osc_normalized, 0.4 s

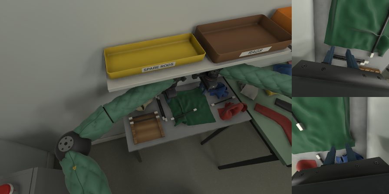R 818 -213 43, 0 0 -100, 100 3 0, 31. L 812 14 44, 0 0 -100, -100 -2 0, 36. Base. Camera 417 211 748, 52 -9 -85, -21 -98 -3

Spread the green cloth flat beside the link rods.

[-0.266, 0.130, 0.052, 0.003, -0.001, 0.002, 0.50, -0.257, 0.022, 0.051, 0.000, 0.000, 0.000, 0.34, 0.000, 0.000, 0.000]
